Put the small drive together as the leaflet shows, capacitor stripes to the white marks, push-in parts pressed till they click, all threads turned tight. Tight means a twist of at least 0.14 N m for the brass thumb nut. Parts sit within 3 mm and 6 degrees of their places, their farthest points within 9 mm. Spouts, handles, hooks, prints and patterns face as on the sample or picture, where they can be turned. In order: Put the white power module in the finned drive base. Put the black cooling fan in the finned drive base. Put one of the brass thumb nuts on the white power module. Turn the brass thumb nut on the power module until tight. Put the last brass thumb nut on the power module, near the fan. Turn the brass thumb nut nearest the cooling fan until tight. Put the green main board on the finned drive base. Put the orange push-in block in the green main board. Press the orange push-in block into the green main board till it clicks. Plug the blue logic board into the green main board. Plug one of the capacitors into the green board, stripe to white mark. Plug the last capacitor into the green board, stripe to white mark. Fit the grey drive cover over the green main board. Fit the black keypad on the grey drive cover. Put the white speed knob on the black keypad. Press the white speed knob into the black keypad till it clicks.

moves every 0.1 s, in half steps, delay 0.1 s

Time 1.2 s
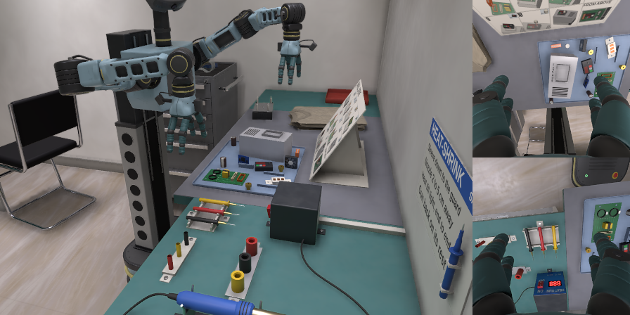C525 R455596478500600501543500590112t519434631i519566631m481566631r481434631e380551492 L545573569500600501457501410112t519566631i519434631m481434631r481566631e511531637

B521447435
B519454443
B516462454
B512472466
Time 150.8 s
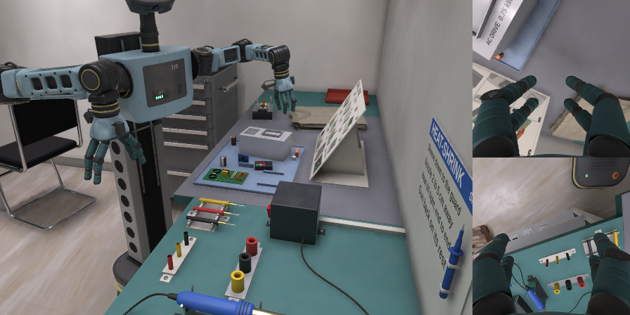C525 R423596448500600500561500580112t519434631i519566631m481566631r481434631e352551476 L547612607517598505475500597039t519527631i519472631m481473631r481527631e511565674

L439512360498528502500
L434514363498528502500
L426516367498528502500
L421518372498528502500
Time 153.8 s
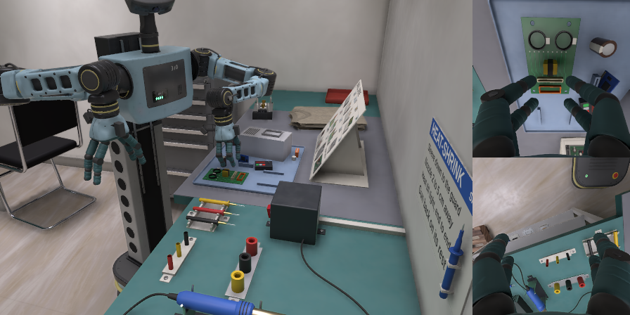C525 R423596448500600500561500580112t519434631i519566631m481566631r481434631e352552476 L491633533513599496530500595039t519527631i519472631m481473631r481527631e523581601

L498552500
L498550500
L498538502
L498526502
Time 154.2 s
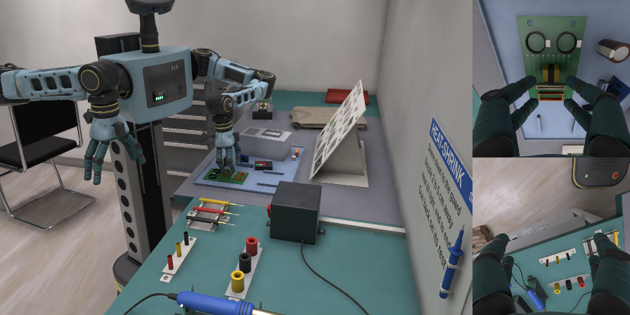C525 R423596448500600500561500580112t519434631i519566631m481566631r481434631e352552476 L491640533513599496531500595039t519527631i519472631m481473631r481527631e523584601

hold
hold
hold
Lt500495500i500505500m500505500r500495500
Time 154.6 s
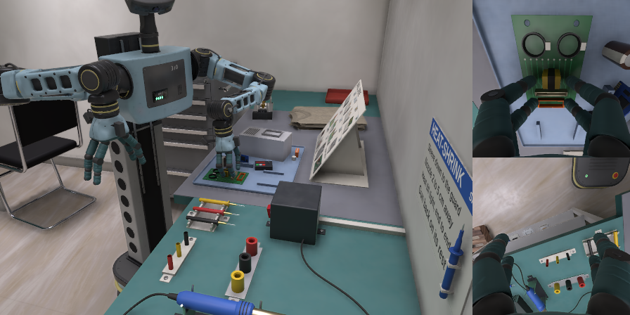C525 R423596448500600500561500580112t519434631i519566631m481566631r481434631e352552476 L491643533513599496531500595039t519527631i519472631m481473631r481527631e522586601

hold
Lt500495500i500505500m500505500
Lt500495500i500505500m500505500r500496500
Lt500495500i500505500m500505500r500496500
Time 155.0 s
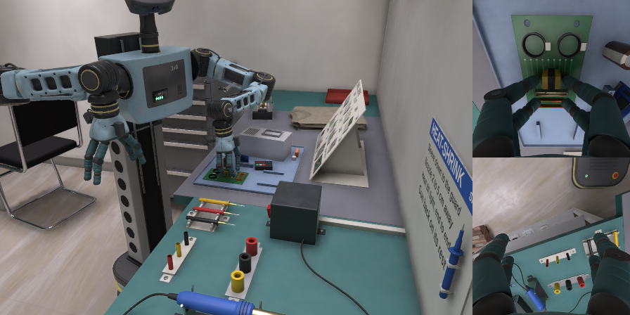C525 R423596448500600500561500580112t519434631i519566631m481566631r481434631e352552476 L491643533513599496531500595028t519522631i519477631m481478631r481523631e522586601

Lt500495500i500505500m500505500r500496500
Lt500497500i500505500m500505500r500496500
Lt500500499i500501500m500505500r500496500
Lm500505500r500496500
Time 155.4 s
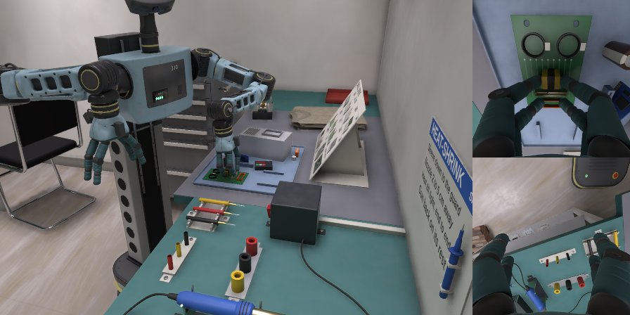C525 R423596448500600500561500580112t519434631i519566631m481566631r481434631e352552476 L491643533513599496531500595021t519518632i519481632m481483631r481519631e522586601

Lm500505500r500496500
Lm500505500r500496500
Lt500501500m500505500r500496500
Lm500505500r500496500
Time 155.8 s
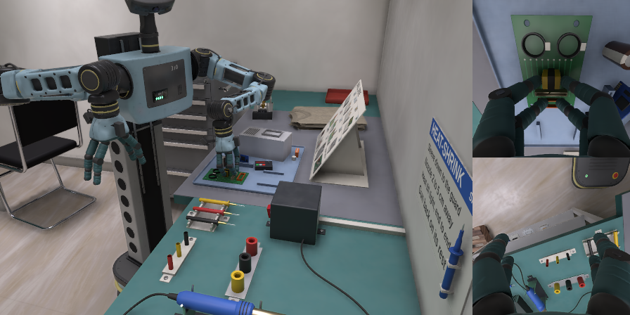C525 R423596448500600500561500580112t519434631i519566631m481566631r481434631e352552476 L491643533513599496531500595022t519519631i519480632m481489631r481514631e522586601

Lm500505500r500496500
Lm500505500r500496500
Li500503499m500501499r500499500
L501500504t500488496i500521492m500517491r500484492
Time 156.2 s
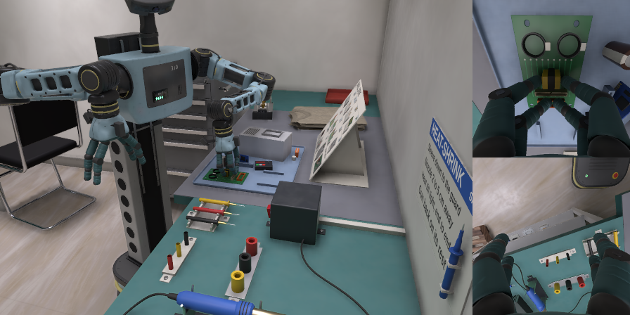C525 R423596448500600500561500580112t519434631i519566631m481566631r481434631e352552476 L491643533513599496531500595023t519520631i519480632m481494631r481510631e522586601

Lt500477490i500536480m500531477r500469479
Lt500470483i500543469m500538466r500462468
Lt500471484i500542470
Lt500471484r500462469
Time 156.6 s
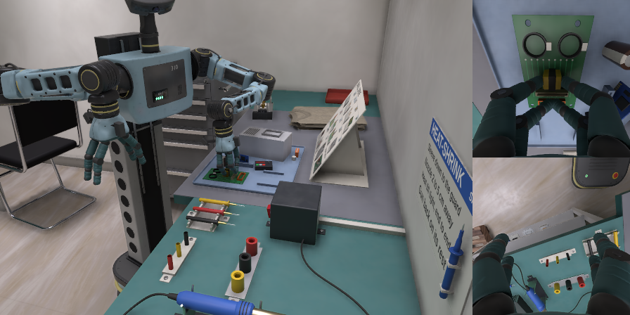C525 R423596448500600500561500580112t519434631i519566631m481566631r481434631e352552476 L491643533513599496531500595017t519517630i519484631m481498629r481507629e522586602

Li500542469
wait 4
L498498500
hold
hold
hold
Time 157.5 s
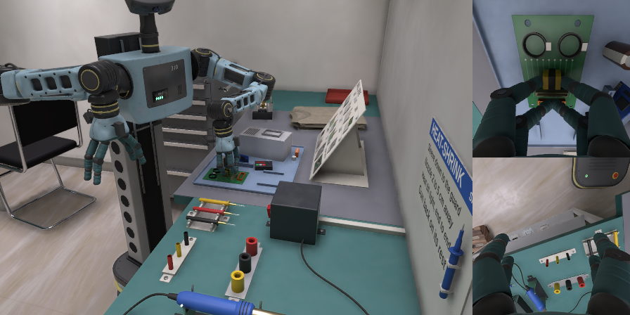C525 R423596448500600500561500580112t519434631i519566631m481566631r481434631e352552476 L491643533513599496531500595017t519517629i519484631m481498629r481507629e522586601

hold
L501476504
L503452508500498500500
L514420522500494500500e515462514
L529400540500488500500e525450536
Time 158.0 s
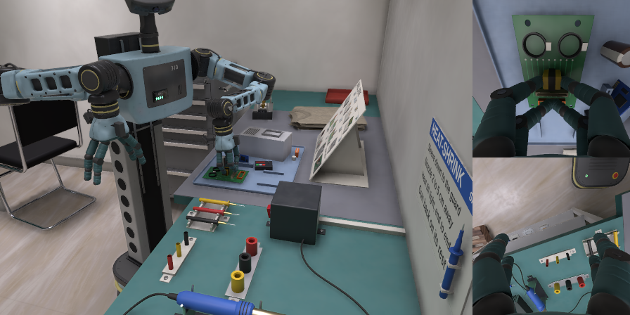C525 R423596448500600500561500580112t519434631i519566631m481566631r481434631e352552476 L491641533513599496530500595017t519517629i519484631m481498629r481507629e523585601

L545396563500482500500
L561402581500476500500
L572418597500472500500
L576430609502468500500
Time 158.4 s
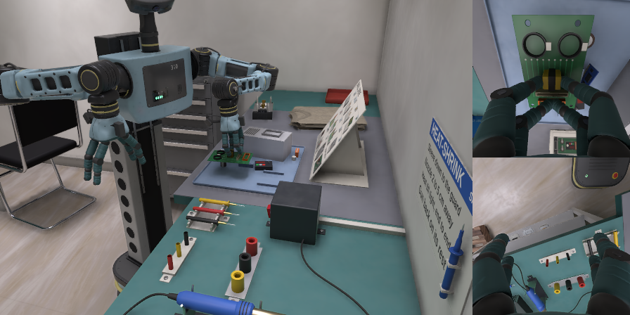C525 R423596448500600500561500580112t519434631i519566631m481566631r481434631e352551476 L497625540513599496523501597017t519517629i519484631m481498629r481507629e527577609

L577442617502466500500
L576452623502464500500
L575460627502464500500
L573466629502464500500
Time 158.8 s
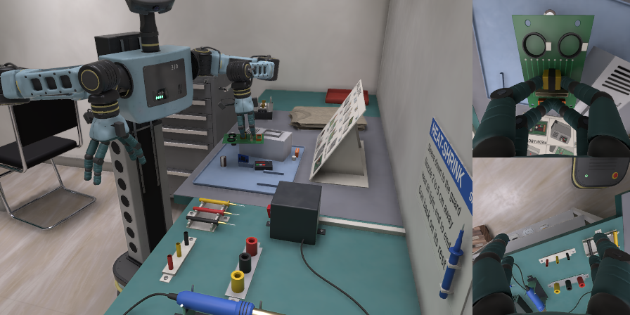C525 R423596448500600500561500580112t519434631i519566631m481566631r481434631e352552476 L510614560513599498503501600017t519517629i519484631m481498629r481507629e529572634

L569472632502462500500
L568476634502462500500
L564480637502462500500
L559482640502462500500
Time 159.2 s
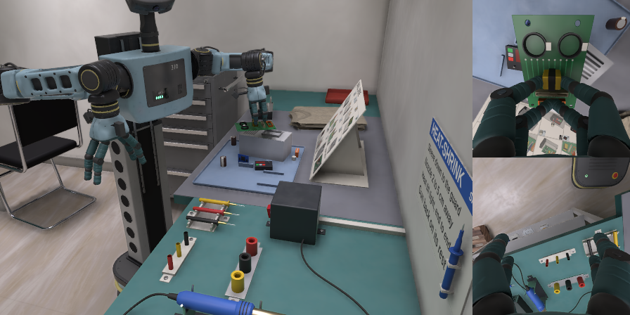C525 R423596448500600500561500580112t519434631i519566631m481566631r481434631e352552476 L520611577513599501486501599017t519517629i519484631m481498629r481507629e525570651

L555484643502460500500
L551488643502460500500
L545490644502460500500
L542492647502460500500e394472589
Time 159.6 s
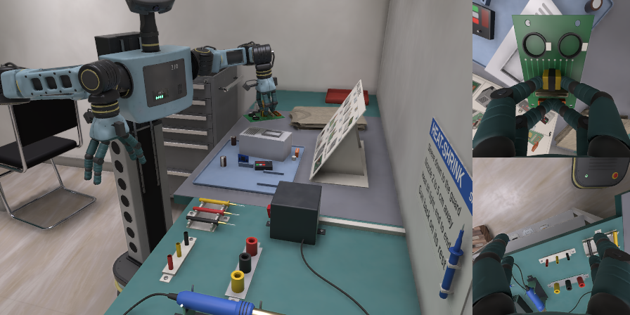C525 R423596448500600500561500580112t519434631i519566631m481566631r481434631e352551476 L531608602512599504463501593017t519517629i519484631m481497629r481507629e508564676

L536494648502460500500e390476578
L532496649502460500500e390480566
L528498649502460500500e392484555
L524500650502460500500e396486544
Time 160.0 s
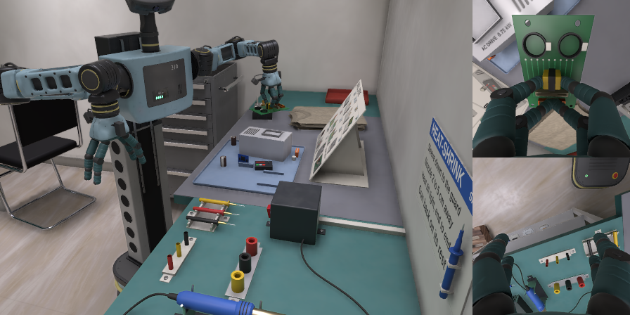C525 R423596448500600500561500580112t519434631i519566631m481566631r481434631e352552476 L536607621511599506446501584017t519517629i519484631m481497629r481507629e495561686

L520502651502460500500
L514506650502460500500
L510506651502460500500
L506508651502460500500
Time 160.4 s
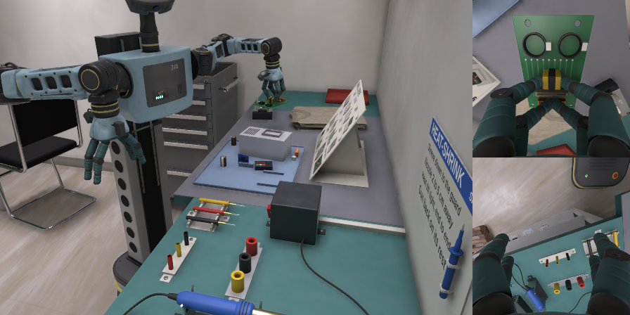C525 R423596448500600500561500580112t519434631i519566631m481566631r481434631e353552476 L540608648509599509428500569017t519517629i519484631m481497629r481507629e476558693

L500508652502460500500e429496510
L496510653502462500500
L490512652502462500500
L488516652502462500500
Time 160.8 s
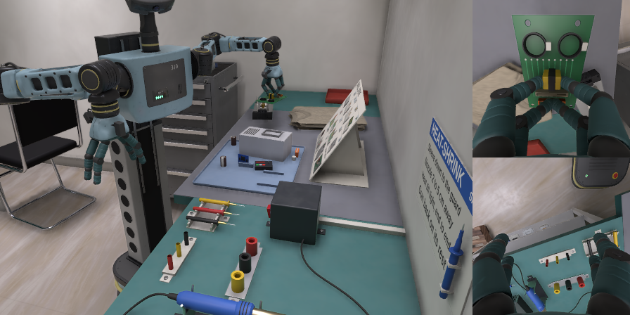C525 R423596448500600500561500580112t519434631i519566631m481566631r481434631e353551476 L541609671507599511415500552017t519517629i519484631m481497629r481507629e465557694

L483518651502462500500
L479520650502464500500
L475520648502464500500e476506500
L473524647502464500500
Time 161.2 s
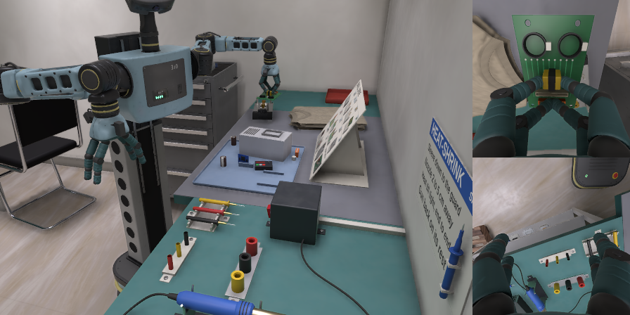C525 R423596448500600500561500580112t519434631i519566631m481566631r481434631e353552476 L539612692505599512407500536017t519517629i519484631m481497629r481507629e461557694

L471528639502466500500
L471534625502470500500
L476536594504478499500t500472485i500543468
L482536562504484499500
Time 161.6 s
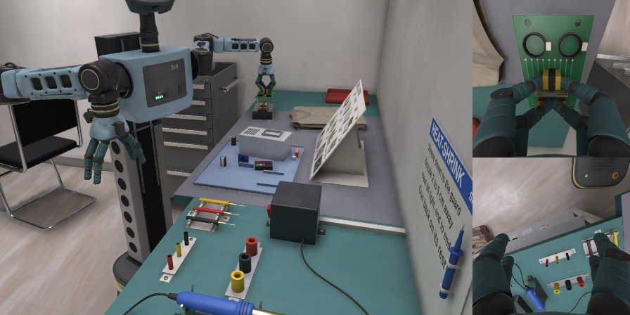C525 R423596448500600500561500580112t519434631i519566631m481566631r481434631e353552476 L535617716502599512401500517017t519517629i519484631m481497629r481507629e459558694

L491526532
hold
hold
hold
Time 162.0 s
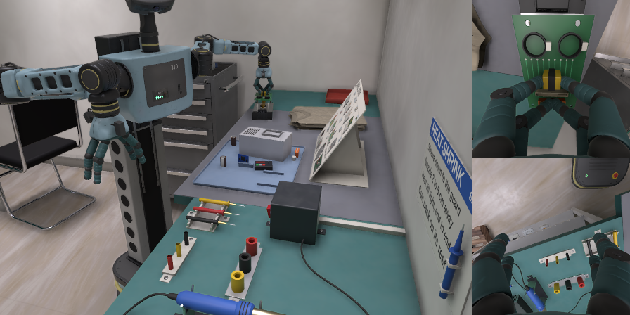C525 R423596448500600500561500580112t519434631i519566631m481566631r481434631e353552476 L534621721502599514401500512017t519517629i519484631m481497629r481507629e459559694

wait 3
L500498498
hold
hold
L497504496
L497508496500502498500
L499512496499502496500
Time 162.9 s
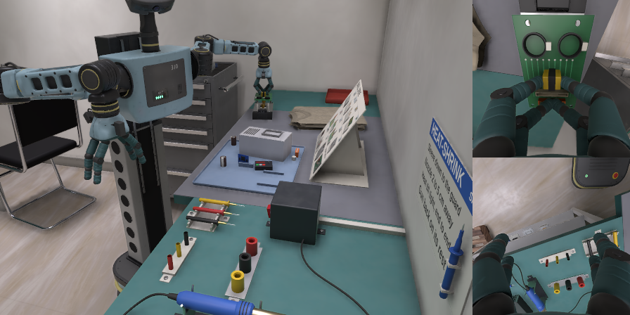C525 R423596448500600500561500580112t519434631i519566631m481566631r481434631e353552476 L534621721502599514401500512017t519517629i519484631m481497629r481507629e459559694

L500514498
L500514498499502496500
L498516498
L498518500
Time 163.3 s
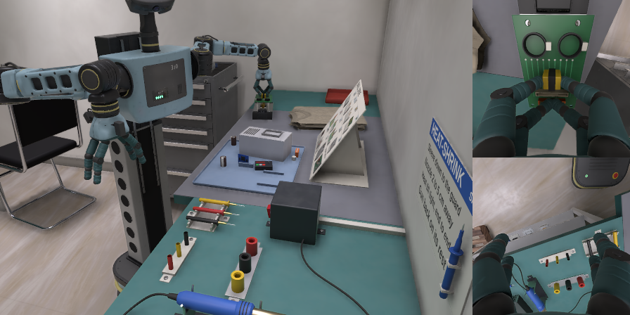C525 R423596448500600500561500580112t519434631i519566631m481566631r481434631e353552476 L534624721504599514401502513017t519517629i519484631m481497629r481507629e458560694

L498518500
L498514500
hold
hold
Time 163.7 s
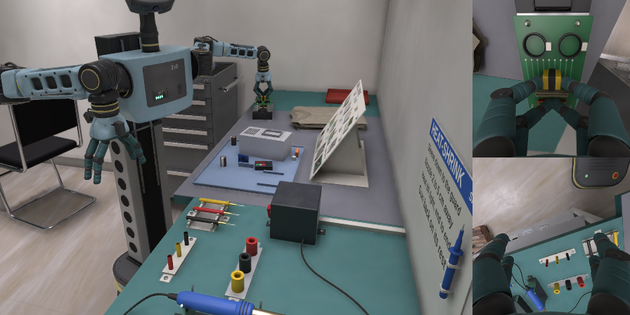C525 R423596448500600500561500580112t519434631i519566631m481566631r481434631e353552476 L534627721504599514401502513017t519517629i519484631m481497629r481507629e458561694

hold
Lt500485494i500525487m500521486r500478487
Lt500501500i500501500m500499500r500499500
Lt500502500i500498500m500498500r500502500
Lt500504500i500496500m500496500r500504500
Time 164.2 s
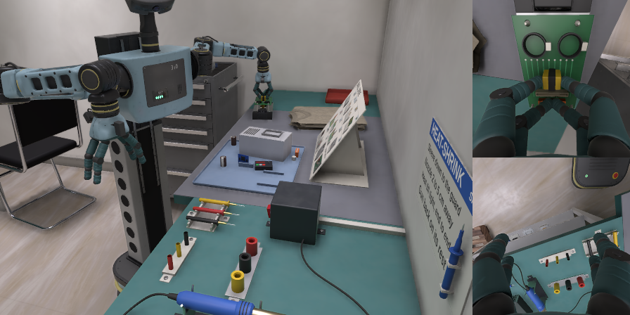C525 R423596448500600500561500580112t519434631i519566631m481566631r481434631e353552476 L534627721504599514401503513020t519519630i519483631m481495630r481508630e458561694

Lt500508500i500493499m500487500r500513500
Lt500509501i500492500m500483501r500514501
Lt500504501i500496500m500485501r500512501
Lt500498501m500490501
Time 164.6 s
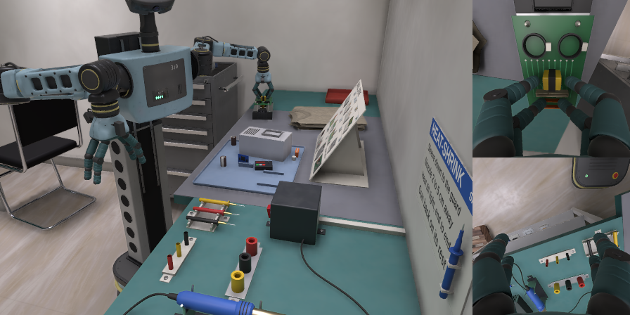C525 R423596448500600500561500580112t519434631i519566631m481566631r481434631e353552476 L534627721504599514401502513036t519528630i519475631m481481631r481521631e458561694

L500490498
L499474496t500498500r500502500
L503460479500506500500
L508454450500516500500
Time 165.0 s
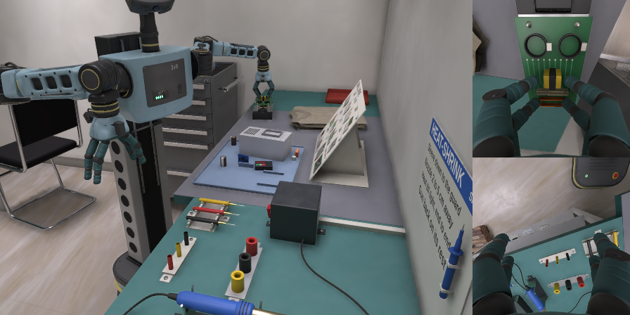C525 R423596448500600500561500580112t519434631i519566631m481566631r481434631e353552476 L534625720504599514401503513033t519524631i519475631m481476631r481524631e458560694

L516456414500530500500t500509500i500491500m500490500r500510500e494492499
L522462382500540500500e500498500
L525468364500546502500
L528474355498548502500t500503500
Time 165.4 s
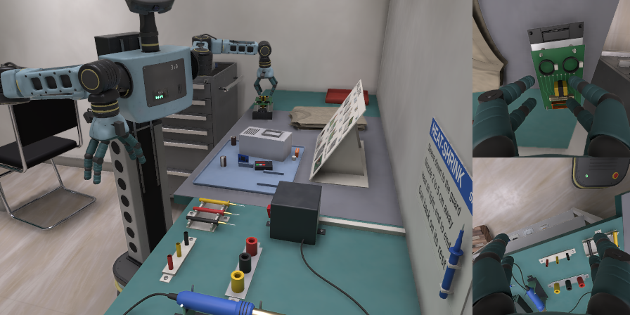C525 R423596448500600500561500580112t519434631i519566631m481566631r481434631e353551476 L536618707507599513404502528047t519532631i519469631m481468631r481532631e457559694

L527478351498550502500
L527482349498550502500
L527484349498552500500
L529488349498552500500
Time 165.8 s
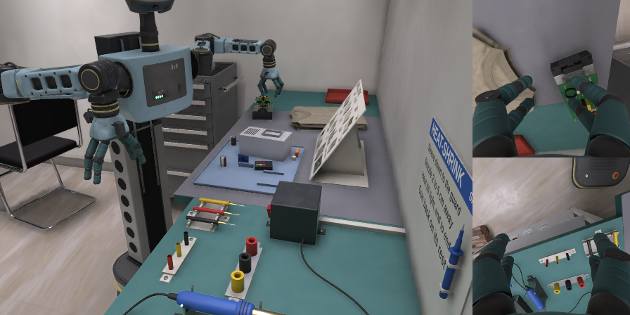C525 R423596448500600500561500580112t519434631i519566631m481566631r481434631e353551476 L541615684509599512415501553051t519534631i519467631m481466631r481534631e460558694

L529490349498552500500e572510496
L528492347498552500500e584516492
L528494347498552500500
L529496349498550500500
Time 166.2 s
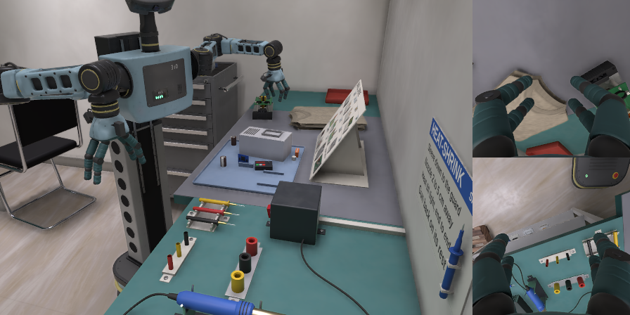C525 R423596448500600500561500580112t519434631i519566631m481566631r481434631e353552476 L546613657512599508436501577051t519534631i519467631m481466631r481534631e475559693

L527498349500550500500
L527500349500550500500
L527502349500552500500
L527504349498552500500
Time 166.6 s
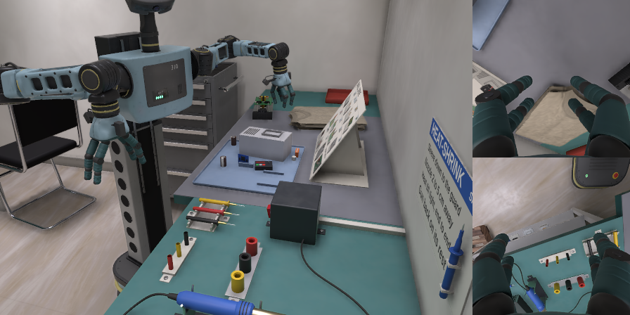C525 R423596448500600500561500580112t519434631i519566631m481566631r481434631e353552476 L550613636513599506456500590051t519534631i519467631m481466631r481534631e488560689

L527508349498552500500
L527510351498550500500
L527514351500550500500
L527520351500550500500
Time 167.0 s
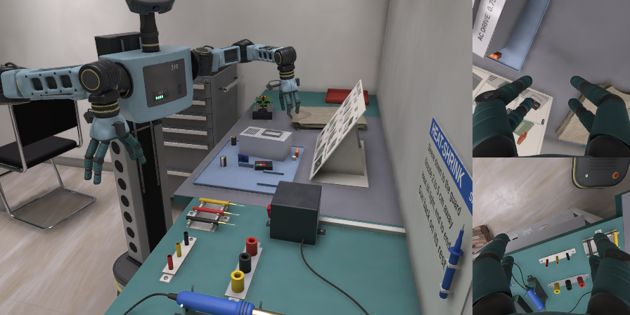C525 R423596448500600500561500580112t519434631i519566631m481566631r481434631e352552476 L555614609513599502486500599051t519534631i519467631m481466631r481534631e510565675

L527526353500550498500
L528536355498550498500e574524388
L526548368498546498500e559524394
L521564387498538498500e543524409
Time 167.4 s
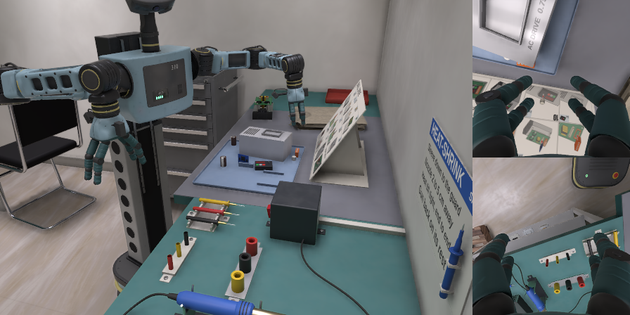C525 R423596448500600500561500580112t519434631i519566631m481566631r481434631e352552476 L559619586513599499513500599051t519534631i519467631m481466631r481534631e522569657

L514574418500528498500e529524430
L508576454
L505560481
L502538498498502498500
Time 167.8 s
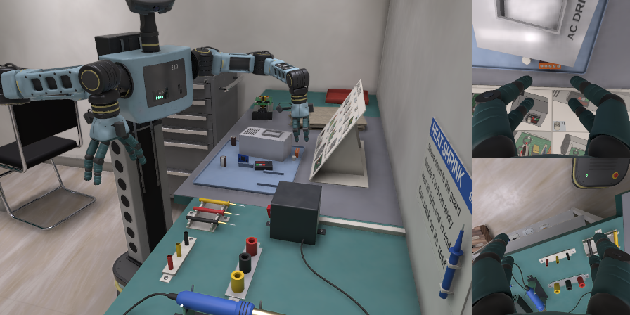C525 R423596448500600500561500580112t519434631i519566631m481566631r481434631e352552476 L561630575513599498524499597051t519534631i519467631m481466631r481534631e526572649

hold
hold
hold
hold
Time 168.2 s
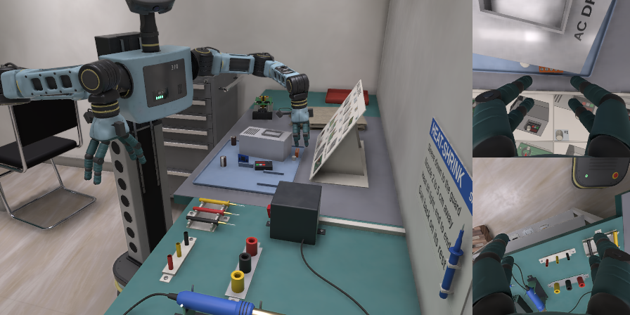C525 R423596448500600500561500580112t519434631i519566631m481566631r481434631e352552476 L561633575513599497525500597051t519534631i519467631m481466631r481534631e526574648

hold
hold
hold
L499498504
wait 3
L500520502
L500538502500502500500
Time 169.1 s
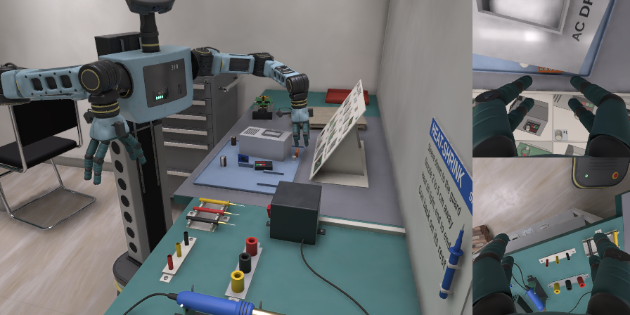C525 R423596448500600500561500580112t519434631i519566631m481566631r481434631e352552476 L561633575513599497525500597051t519534631i519467631m481466631r481534631e526574649

L500552502
L500552502
L500540502
L498526502
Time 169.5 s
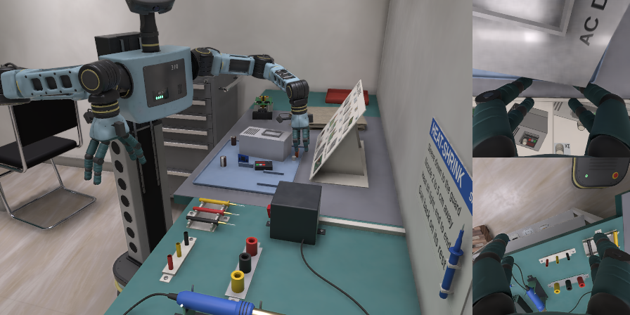C525 R423596448500600500561500580112t519434631i519566631m481566631r481434631e352552476 L561640575513599497526500597051t519534631i519467631m481466631r481534631e525576648

hold
hold
hold
L500500502t500495500i500505500m500505500r500494500
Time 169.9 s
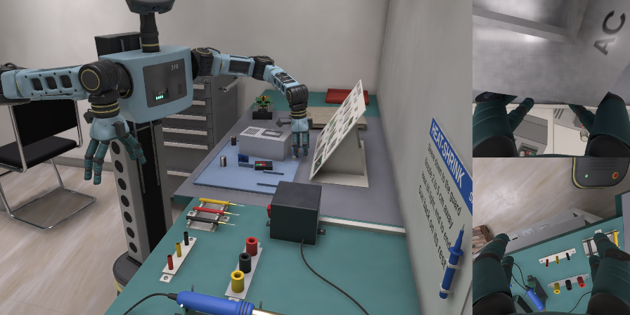C525 R423596448500600500561500580112t519434631i519566631m481566631r481434631e352552476 L561643575513599497526500597051t519534631i519467631m481466631r481534631e525577648

Lr500490500
Lt500495500m500505500r500495500
Lt500495500i500505500m500505500r500495500
Lt500495500m500505500r500497500
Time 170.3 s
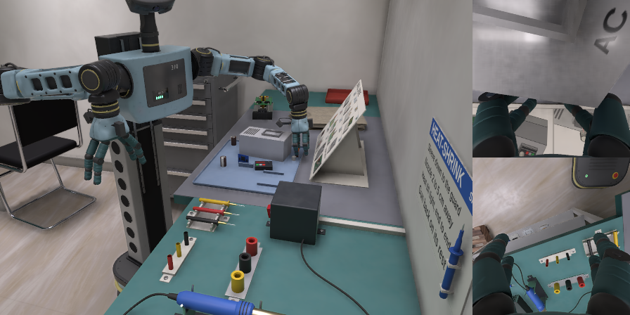C525 R423596448500600500561500580112t519434631i519566631m481566631r481434631e352552476 L561643575513599497526500597042t519529631i519471631m481471631r481527631e525577648

Lt500499500i500501500m500502500r500499500
Lt500488497i500519495m500518495r500482495
Lt500478491i500535485m500533485r500467485
Lt500474489i500540481m500536481r500464481
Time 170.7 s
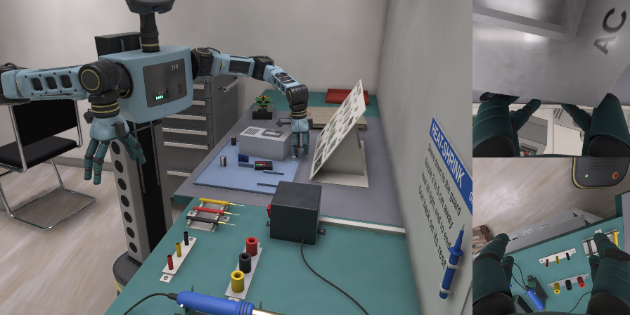C525 R423596448500600500561500580112t519434631i519566631m481566631r481434631e352552476 L561643575513599497526500597037t519526630i519473631m481488627r481511627e525577648

Lt500479492i500534486m500517491r500483491
Lt500485496i500526491m500503499r500497499
Lt500490498i500521494m500497502r500503502
Lt500492499i500516496m500494503r500506503
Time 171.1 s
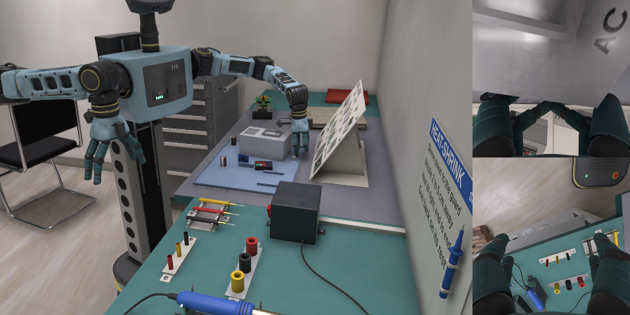C525 R423596448500600500561500580112t519434631i519566631m481566631r481434631e352552476 L561643575513599497526500597036t519525630i519473631m481493625r481506625e525577648

Lt500494499i500513497m500492503r500508503
Lt500494499i500510498m500492503r500508503
L498488500t500496499i500508498m500492502r500508502
L498466500t500494499i500510498m500496501r500504501
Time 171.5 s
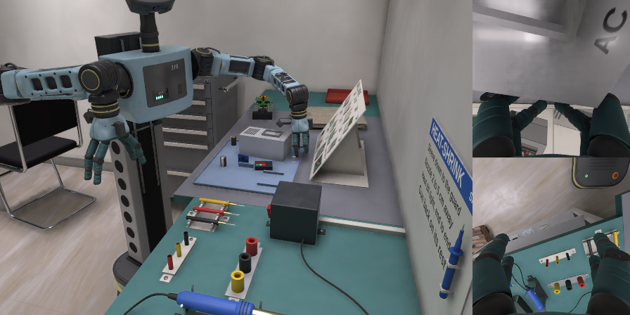C525 R423596448500600500561500580112t519434631i519566631m481566631r481434631e352552476 L561643575513599497526500597038t519527631i519472631m481484629r481515628e525577648

L498434502t500493499i500513497m500501500r500499500
L499400504t500489497i500518495m500508497r500492497
L496382521500494500500t500487497i500520494m500510497r500491497
L492380546500486500500t500485496i500522494m500509497r500491497
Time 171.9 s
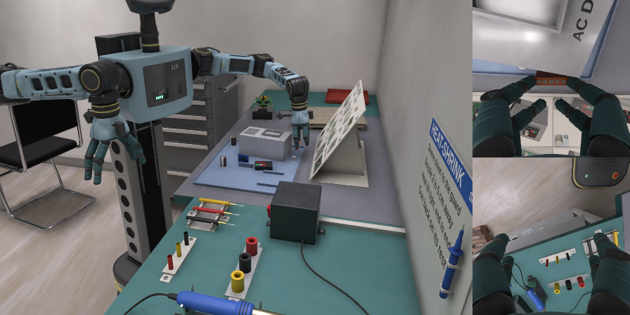C525 R423596448500600500561500580112t519434631i519566631m481566631r481434631e352552476 L561630576514599496525500597037t519526631i519473631m481489627r481510627e525573649

L485394580500476500500t500487497i500520494m500504499r500496499
L480412609500466500500t500489498i500517496m500498501r500502501
L476432630500460500500t500492499i500513497m500493503r500506503
L473448641500456500500t500494499i500510498m500491503r500509503
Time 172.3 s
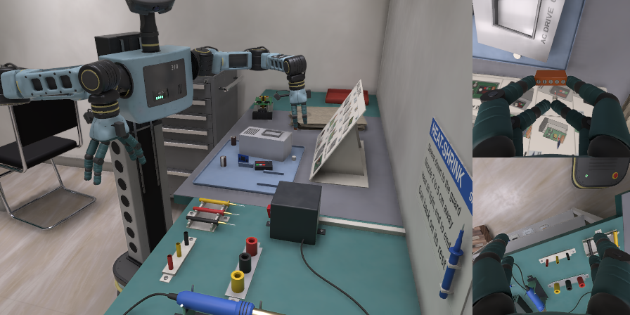C525 R423596448500600500561500580112t519434631i519566631m481566631r481434631e352552476 L559615590515599498510501599037t519526631i519472631m481490627r481509627e520568661

L472462645502456502500t500495499i500509499m500491503r500509503
L473470649502454502500t500496499i500507499m500493502r500507502
L473478651502454502500
L473482651500452502500t500494499i500510498m500499500r500501500
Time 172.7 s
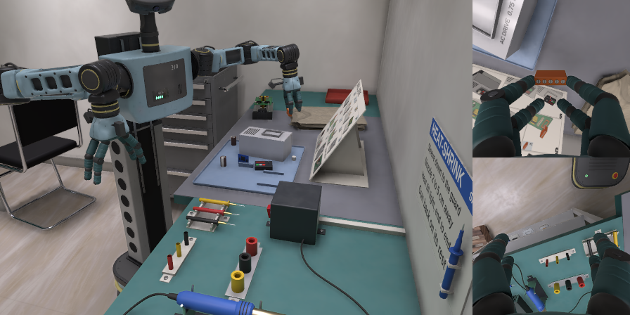C525 R423596448500600500561500580112t519434631i519566631m481566631r481434631e352552476 L556610610515599501489500599039t519526631i519472631m481482630r481517629e511565673

L471488651500452502500t500492499i500513497m500504499r500496499e393482575
L471490651500452502500t500491498i500516496m500507498r500494498e393488563
L471494651502454500500m500506498
L471498651502454500500t500493498i500513497m500501499r500499500
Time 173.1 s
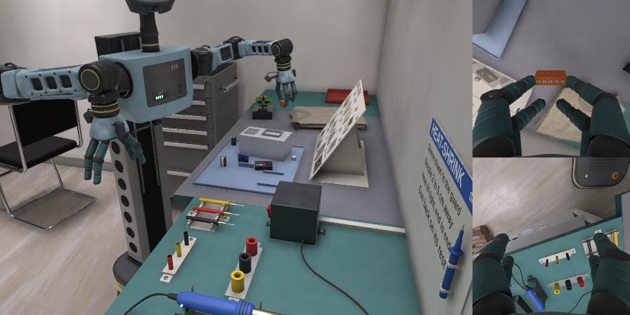C525 R423596448500600500561500580112t519434631i519566631m481566631r481434631e352552476 L551608637513599505461501592038t519526631i519472631m481486629r481513628e490561688

L471500651502454502500t500494499i500510498m500497501r500503501
L472502653500452502500t500496499i500508498m500494502r500505502
L473504651500452502500i500507499m500494502r500505502
L474506653502452500500r500504501e417500514
